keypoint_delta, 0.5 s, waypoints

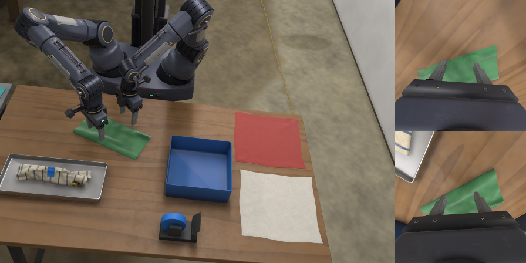R -235 1185 1070, 3 100 3, -66 0 75, 66. L -127 1184 1163, -3 100 -3, 66 -1 -75, 66. Base. Camera 1248, 9 73 68, 99 -12 0

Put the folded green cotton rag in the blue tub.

R525513494513500519483501483 L475514507517499515486499479 B500500500
